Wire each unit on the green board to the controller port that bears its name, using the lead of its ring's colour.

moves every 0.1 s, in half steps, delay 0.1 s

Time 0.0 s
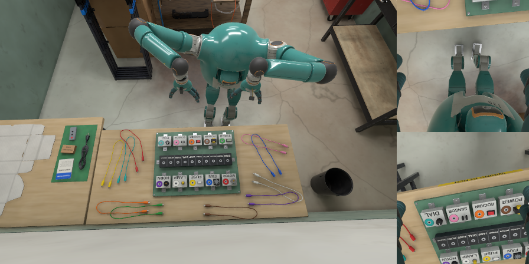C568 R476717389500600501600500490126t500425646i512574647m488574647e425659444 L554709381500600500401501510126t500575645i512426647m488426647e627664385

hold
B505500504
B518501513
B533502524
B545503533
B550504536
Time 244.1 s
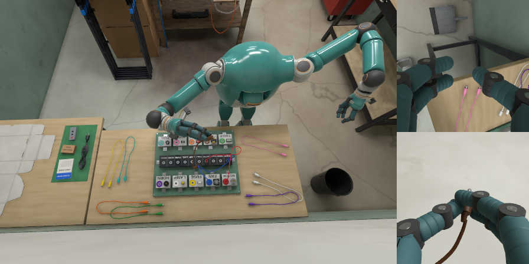C568 R501648307584466457466406508000t500493644i512500644m488514647e450729373 L684724362502594467487467406021t500519646i512482647m488482647e699673454

R497390499492502496500t500513494i500494497m500484494
R500390500t500515492i500492495m500482492e503406478
R500390500t500517491i500491495m500481492e507402483
R500394500t500518489i500489494m500479490e517404482
R502400499t500518490e524410484
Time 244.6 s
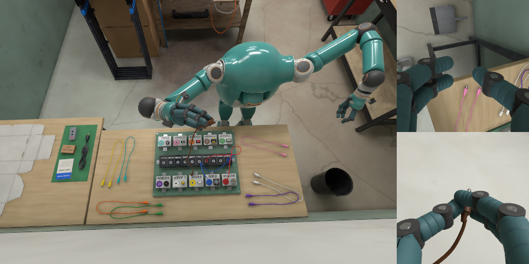C568 R500614307581459458463409518000t500493643i512499643m488514648e453706364 L683724362502594467487468406021t500519646i512482647m488482647e699673454

R502418499m500478490e523424488
R500442500
R501470502
R500492500t500512494i500494497m500483493
Rt500506497i500499499m500488495
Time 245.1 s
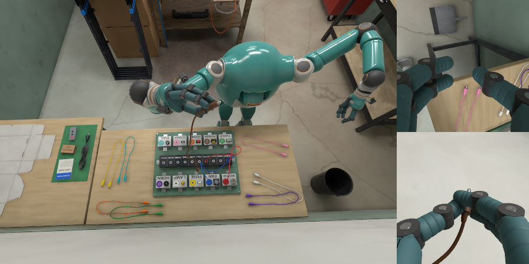C568 R500595307581458458463409518000t500494643i512498643m488514648e458688361 L684724362502594467487467406021t500519646i512482647m488482647e699673454

Ri500499500
hold
Rm500489496
hold
hold
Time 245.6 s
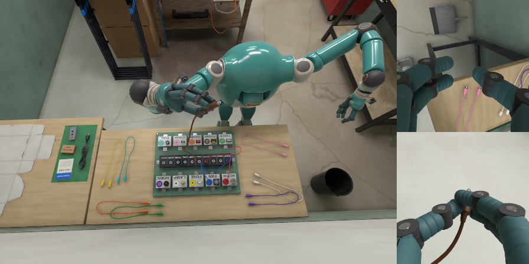C568 R500595307581458458463409519000t500492644i512499644m488514648e458688361 L684724362502594467487467406021t500519646i512482647m488482647e699673454

hold
hold
hold
hold
hold
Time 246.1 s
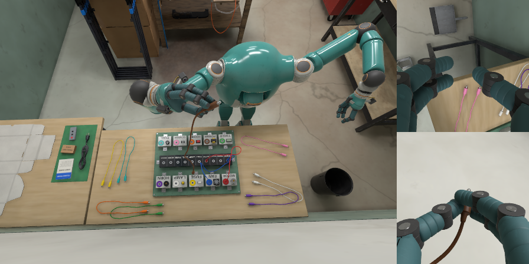C568 R500595307581458458463409519000t500492643i512499644m488514648e458688361 L684724362502594467487467406021t500519646i512482647m488482647e699673454

hold
hold
hold
R528500501
R560500503
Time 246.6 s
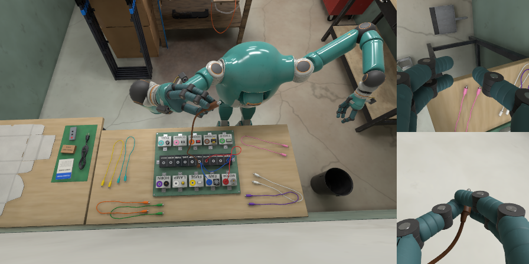C568 R500595307581458458463409519000t500492643i512499644m488514648e458688361 L684724362502594467487467406021t500519646i512482647m488482647e699673454

R594500505
R618500505e515500487
R629500508498500501500e518490486
R630498510t500509496i500497498m500488495e526480483
R630498510t500511495i500495497m500486494e532476481
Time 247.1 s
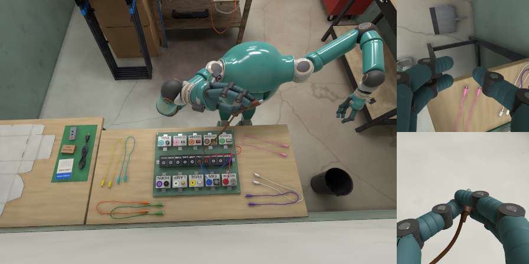C568 R526595308581458458463409519000t500492643i512499644m488514648e462688358 L684724362502594467487468406021t500519646i512482647m488482647e699673454

R629500508t500507497i500498499m500489496e534470482
R630504506t500508497i500497499m500488496e539464483
R627502509
R625522509t500511495i500495498m500486495
R625546509t500510495i500496498m500487495
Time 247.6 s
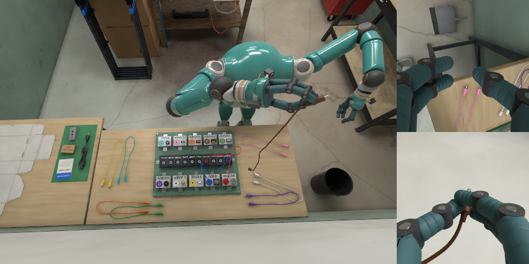C568 R562595310581458458463409519000t500492644i512499644m488514648e473679353 L684724362502594467487468406021t500519646i512482647m488482647e699673454

R623572508t500507497i500498499m500489496
R618596505500500500500
R592616503498500501500
R556628505497500503500t500508496m500488495
R511634503492502513500
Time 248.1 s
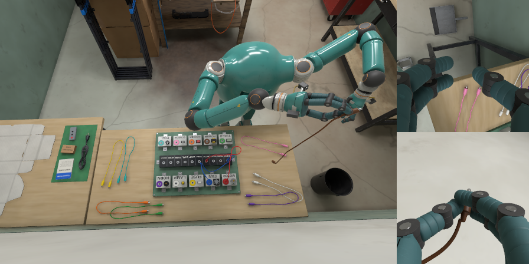C568 R594618312581459458463409519000t500492644i512499644m488514648e492692341 L684724362502594467487468406021t500519646i512482647m488482647e699673454

R477630501483502525500
R454624502473502538500t500509496i500497498m500487495
R442616502468502549500t500513494i500494497m500485494
R443588500472500543500t500515492i500492496m500483493
R451558499479498532500t500517491i500491495m500481492
